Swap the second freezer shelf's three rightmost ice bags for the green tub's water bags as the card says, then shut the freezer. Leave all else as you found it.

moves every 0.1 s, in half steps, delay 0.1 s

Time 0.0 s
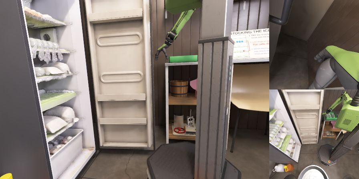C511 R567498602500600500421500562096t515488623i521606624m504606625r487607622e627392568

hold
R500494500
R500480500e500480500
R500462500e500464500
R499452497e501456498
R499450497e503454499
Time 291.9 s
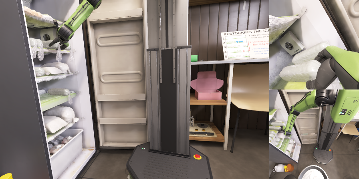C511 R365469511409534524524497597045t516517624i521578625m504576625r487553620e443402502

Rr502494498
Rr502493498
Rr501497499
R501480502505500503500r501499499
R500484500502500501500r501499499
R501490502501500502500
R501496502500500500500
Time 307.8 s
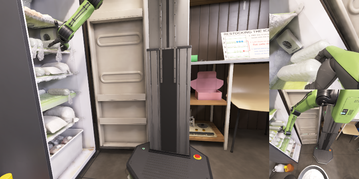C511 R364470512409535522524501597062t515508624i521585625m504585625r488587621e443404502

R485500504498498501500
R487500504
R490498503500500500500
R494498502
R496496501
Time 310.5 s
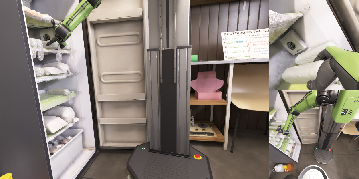C511 R359467513409534523524498597042t514517624i521576626m504572626r488570622e442403501

R501492498502500501500t502516497i500490498m500497498r500498500
R501492498m500496499
R501490498502500501500t503516497i500491498m500494498r500497499
R502488499m501494499
R502490499502500501500
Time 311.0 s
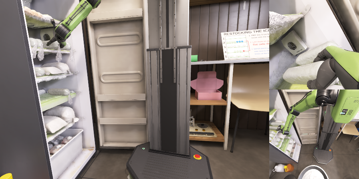C511 R359466513409533523523497597039t513519624i521573625m503573625r488570622e441402501

Rt505515498i500491499
hold
Rt507516497i500492499
Rt505512498i500494499m500496499r500498500
Rt501504500i500498500m500499500r500499500
R501498498t499499500i500501500m500501500r500501500
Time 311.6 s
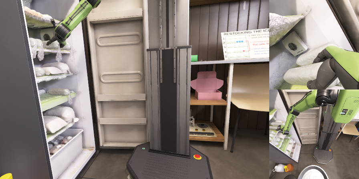C511 R359466513409533523523496597040t513518624i521573626m504573626r487569622e441402501

R501502498t499498500i500503500m500502500r500502500
R503506497498500499500t500497500i500504500m500503500r500504500
R505508496t500496500i500504500m500504500r500504500
R508510498498500499500t501496500i500505500m500506500r500509500
R510510499t502498500
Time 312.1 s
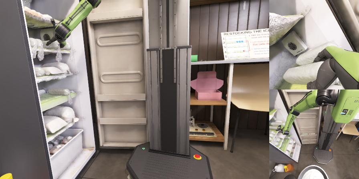C511 R360467512409534523523498597051t513513624i521579626m503579626r487577622e441402501

R510510499498500499500
R512508497t502500500
R511508495498500501500m501500499
R515508494498500501500
R517508493498500501500
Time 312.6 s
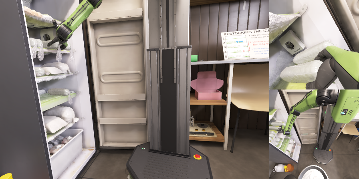C511 R363469512409535522524499597053t515513624i521580626m504581625r487580622e443403501

R519506494498500501500
R517506495
R512504497
R503502497500500500500
hold
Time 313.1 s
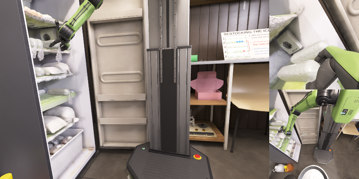C511 R366470511409535522524500597053t515513624i521580626m504581625r487580622e443403502

R500500500
Rt501505500i500497500m499499501r500497500
Rt500505500i501499500r499499501
Ri501499500r499499500
Rt500505500i501499500m500499500r499498500
Rt501505500m500499500
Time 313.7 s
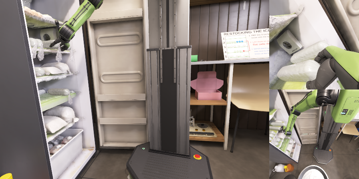C511 R366470511409535522524500597045t515518625i522578626m504580626r486578622e444403503

Rr499498500
Rt500505500m500499501r499498500
Ri500499501
Ri500499500m500499500
Ri500499500m500499500r500498500
Ri500499500m500499500
Ri500499500m500499500
Rr500498500
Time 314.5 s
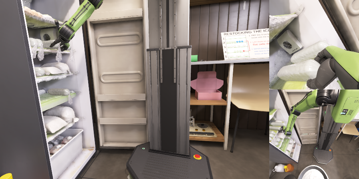C511 R366470510409535522524501597041t515521625i522576626m504577626r485573622e443403502

Ri500499500m500499500
R501498502i500499500
R501496502502500499500m500499500r500498500
R501494502i500499500
R501492502502500501500m500499500
R501492502r500498500
R502492499502500501500m500499500
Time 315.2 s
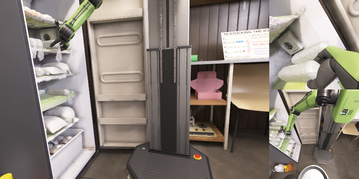C511 R366469511409534522524499597041t513520625i522576626m504576626r485571622e443402503

R502492499i501499500m500499500
R502492501502500501500r500498500
R501494502m500499500
R501494502502500501500
R502492501m500499500r501498500
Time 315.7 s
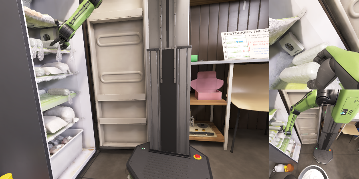C511 R366467511409533523524497597041t513519625i523576626m504575626r485568622e443402503

R502494501
R502496501m500499500
Rr501498500
Rm500499500
hold
Rt499498500i499501500m500501500r500500499
Rt499496500r500500499
Rt499496500r499500500
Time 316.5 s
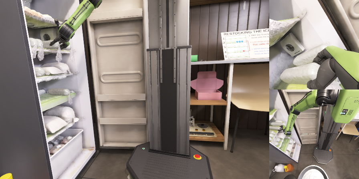C511 R366467511408533523524497597044t512516625i522576626m504574627r486568622e443401503

Rt500496500i499501500m500501500r500500501
Rt500498500
Rt501500500i499501500m500501500
R500500500
Ri500501500m500501500
Rt500501500
Ri500501500m500501500
Ri500501500
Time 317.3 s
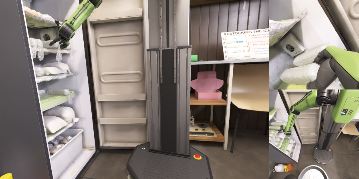C511 R366467511408533523523497597048t512515625i521578626m504577627r486569623e443401503

Rm500501500
Ri500501500
Ri500502499m500502499
R500504500m500502499
R500508500498500499500
R499512498496500499500
R499512498496500499500t500502499
R501512498496500499500t501502499
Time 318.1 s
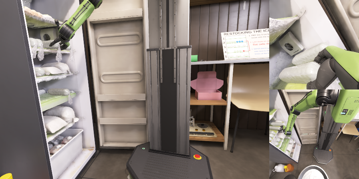C511 R366469511409534523524499597049t513515625i521580625m504579626r486568623e443402503

R502512499496502499500
Rt501501500
hold
R500500500
hold
Rt501508500i500497500m500496500r502495499
Ri501498501m500498501r501495499
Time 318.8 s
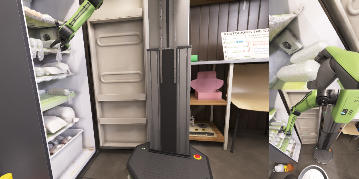C511 R366470511409535523524501597046t514518624i521580625m504579626r486568623e444404502

Rt501508500i501498501m500498501r500495499
Rt501510500i501498501m500497501r500495499
Rt501510499r500495499
Rt501510499i500498500m500497500r501495499
Rt501510499i500497500m500496500r500496499
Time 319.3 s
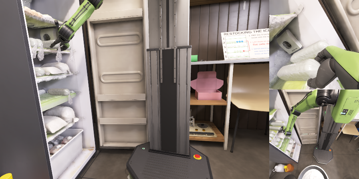C511 R366470510409535522524501597037t514523625i522577626m504574627r487559621e444404502

Rm500496500r501496499
Rt500510499r500496499
Rm500496499r501496499
Ri500498500r500496499
Rr501496498
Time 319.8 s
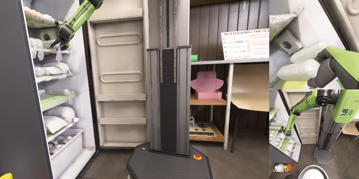C511 R366470510409535522524501597036t514523626i522576626m503572627r488553620e444404502

hold
Rt499505499
R501498504502500499500t500503499
R501496504
R499494504t500504500i500499500m500498500
R501492502502500501500
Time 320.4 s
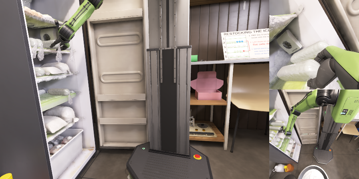C511 R366470511409535522524500597038t513521626i522575627m503571627r488551618e443403502

R501490502i500499500
R501490502502500501500
R501490502502500501500
R500490500504500501500t502505500
R500488500t503505500
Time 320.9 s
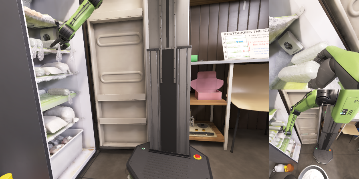C511 R366469511409534523524498597039t511519626i522575627m503572627r488550618e443402503

R500486500502498501500
R500484500502498501500
R498484501t502505500
hold
R500484500503500503500
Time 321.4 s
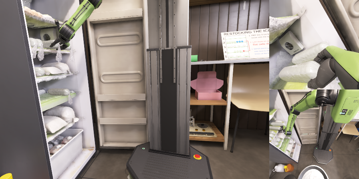C511 R366469511409534522523498597039t511520626i522576627m503572627r488551619e443402503

hold
R499484502
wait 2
R498482501504500501500
hold
R498482501505500503500
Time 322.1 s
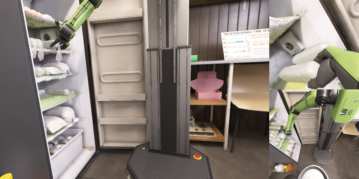C511 R366469511409534522522497597039t511520626i522576627m503572627r488551619e443402503

hold
Rm500498500
hold
hold
R499480502
hold
hold
R499478502
R499478502505500503500
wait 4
R499478502507502502500
R499476502
hold
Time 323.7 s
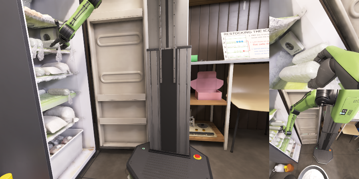C511 R366468511409534523523496597039t511520626i522576627m503572628r487551619e443402503

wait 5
R499474502
hold
hold
R501480502
R501484502503500503500
R501488502501500502500
R501494502501500502500
R501496502500500500500
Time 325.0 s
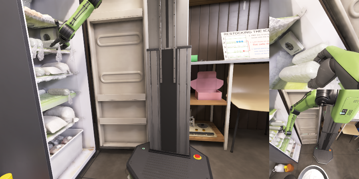C511 R366468511409534522523498597039t511520626i522576627m503572628r487551619e443402503

R502500501500500500500
R504498501
R504496501
R504492501502500501500
R504490499
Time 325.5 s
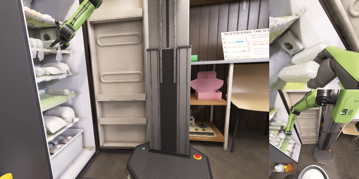C511 R366469511409534522523498597039t512519627i522576627m503572628r488551619e443402503

R504488501504500501500
R504486501
R504484501504500501500
R504482499505500503500
R502480499
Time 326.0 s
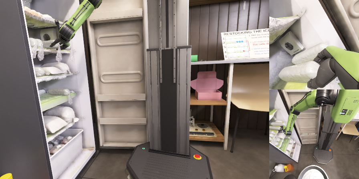C511 R366468511409534522523497597039t512519627i522576627m503572628r488551619e443402503

R502478501505500503500
hold
R502478501
hold
Rr501499499
hold
R502478501
R502478501507500502500
R502476501
hold
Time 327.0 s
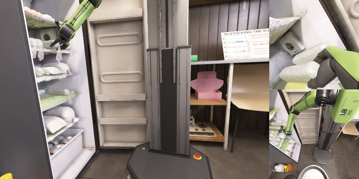C511 R366468510409534522522496597039t512520627i522576627m503573628r487552619e443401504

hold
hold
R502476501
hold
hold
R503474503
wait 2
R503478503
R503484503503502503500
R502488501501502502500
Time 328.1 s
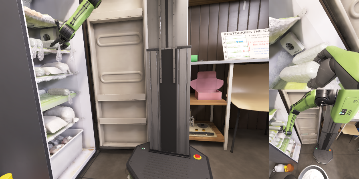C511 R366468510409534523523497597039t512520627i522576627m503573628r486552619e443401504

R502492501
R502496501500500500500
R502500501498500501500
R504504501
R504504501499500498500
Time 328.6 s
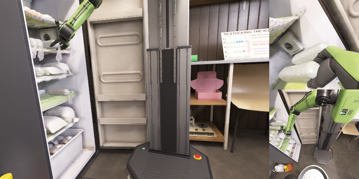C511 R366469511409534522523499597039t513520627i522576627m503572628r488552619e443402503

R506504500499500498500
R508504500t499505500
R510504497
R510504497t498506499m500499500
hold
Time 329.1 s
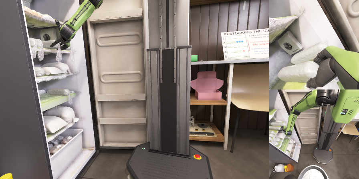C511 R367469510409535522524499597039t514520627i522575627m503572628r488551618e444402503

hold
hold
Rr500497498
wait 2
Rm500498500r501497498
hold
Rr501497498
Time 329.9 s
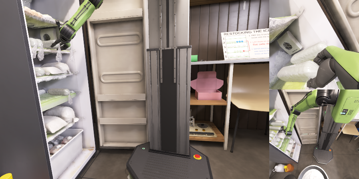C511 R368469510409535522524499597038t513520627i522575627m503572628r489546615e444403503

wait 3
R502500501r500499499
R501498502
R501496502501500502500r500499499
R501494502
R500494500
R500494500t501506499i500498500r500499499
R500492500502500501500
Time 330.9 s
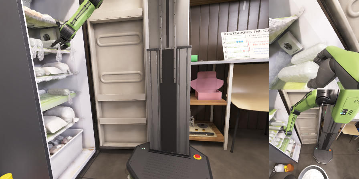C511 R367469510409534523524499597039t511520626i522575627m503572628r489544613e443402503

R501490502
R500490500
R500488500502498501500
R498486501
R498484501502500501500
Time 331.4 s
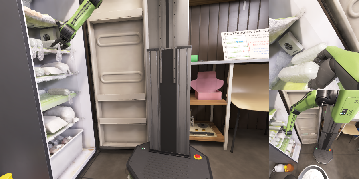C511 R367469510409534522523498597039t511519626i522575627m503572628r489544613e443401504

hold
R498482501505500503500
hold
hold
R497480503
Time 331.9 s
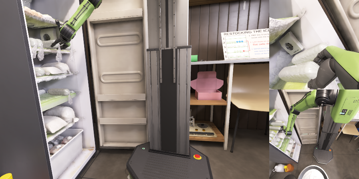C511 R367469510409535522522497597039t511519626i522575627m503572628r489543613e443401504

R497478503
hold
R496478501505502503500
hold
hold
Rr500504503
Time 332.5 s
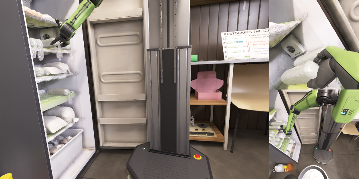C511 R367465511409533524523495597039t512520626i522576627m503572629r489543612e443401503

Rt500505500
R502498499r500504503
Rt500505499r500505503
Rm500497499
Rr500505503
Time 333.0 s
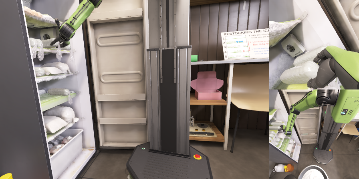C511 R367466511409533524523495597039t512521626i522576627m503572629r489547615e442401503

Rr500505502
Ri500496500r500505502
hold
hold
R496490501502498501500
R488480503506498500500
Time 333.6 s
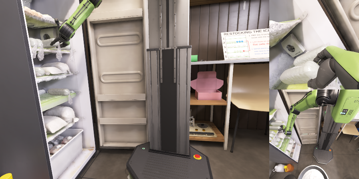C511 R366465511408533524523494597039t512521626i522576627m503573629r489551617e442401503

R483476507509498502500
R481476508509500502500
R476476509510500499500
R470476511510500497500
R466478512508500498500r499505502
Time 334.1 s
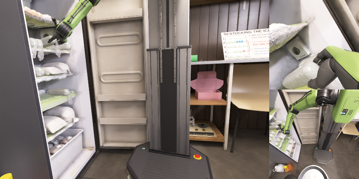C511 R360460513408531526522486597038t511520626i522576627m502572628r489552617e440398502

R464478513506500498500
R465478514506502498500r499505502
R468480513506502498500r500505502
R479488508r501505502
R492494502r501505502
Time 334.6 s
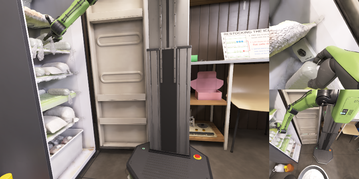C511 R352455516409531528523482596038t511520625i522575627m502572628r489558620e438398499

hold
hold
Rr499503500
R502500499
R502508499r499502500e500510500
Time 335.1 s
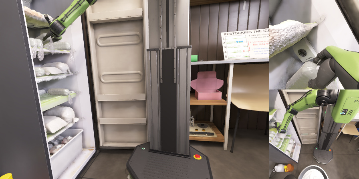C511 R352455516409531528523482596038t511520625i522575627m502572628r488562620e438398499

R502524499r499503500e500526500
R501538498r500504500e500540500
R499542498e500542500
R498532499e500534500
R500514500
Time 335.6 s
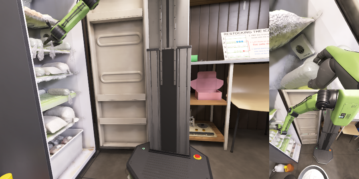C511 R352464516409531528523481596038t511520626i522575627m502572628r488566620e437407499

hold
hold
R491496505495496504500
R478494509491492505500
R470492511488490508500
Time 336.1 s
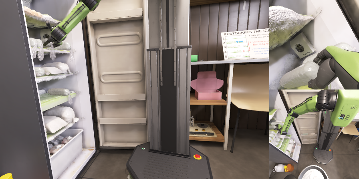C511 R349463517407530523520486597038t511520626i522575627m502572628r488567620e437406499

R472492510488492508500
R478494509491494505500
R485494504494498502500
R488496503496500501500
R488496503496500501500
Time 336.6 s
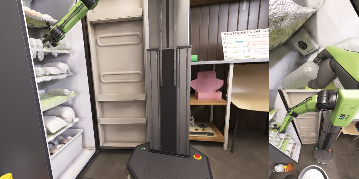C511 R344462519406528519517493598038t510520625i522575627m502572628r488567620e436405498

R487498504496500501500
R485498504496500501500
R487496504496500501500
R488496503496500501500
R488496503496500501500
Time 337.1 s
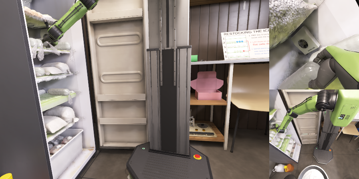C511 R340462520405528517517497598039t509520625i522574627m502573628r488567620e436406497

R488496503496500501500
R487498504496500501500
R487498504494500502500
R492498502
hold
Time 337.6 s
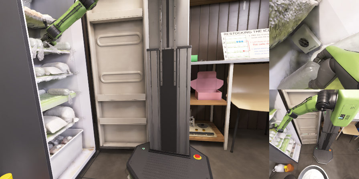C511 R338462520405528516517501599039t509520625i522574627m502573629r488567620e435407495

hold
R496498501498500501500
R490498501496500499500
R488498501496498499500
R489500499496498499500
R490500501494498502500
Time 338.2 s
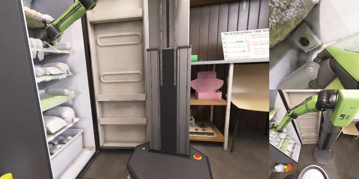C511 R336461521405528514516503599039t509520625i522574627m502573629r488567621e435407494

R488498501494498502500
R488498501494498500500
R487498500
R489500499494498500500
R490500501494498500500
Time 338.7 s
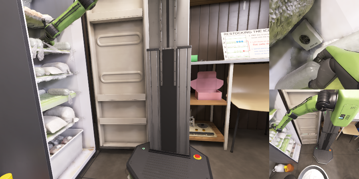C511 R333461521405528512514507599039t510520625i522574627m502573629r488567621e434407493

R487500500494498500500
R487498500494498500500
R490498501494498500500
R492498500494498500500
hold
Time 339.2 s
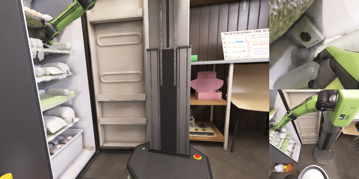C511 R330462521404529508512513598039t510520625i522574627m502573629r488567621e434408491

R498498501
hold
R500500500
hold
hold
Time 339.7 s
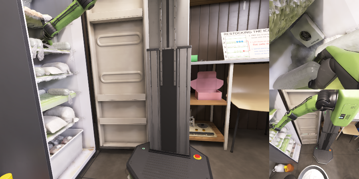C511 R330462521405529507512514598039t510520625i522574627m502573629r488567621e434408490

hold
Rt503510499i499494499m501495498r499497501
hold
Ri499495499
Rm501495499r499497500
Rr499496500
hold
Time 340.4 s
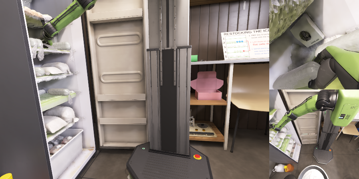C511 R330462521405529507512514598038t510520625i522574627m503573628r486563622e434408491

Rr500498500
R500498500501502502500
hold
hold
hold
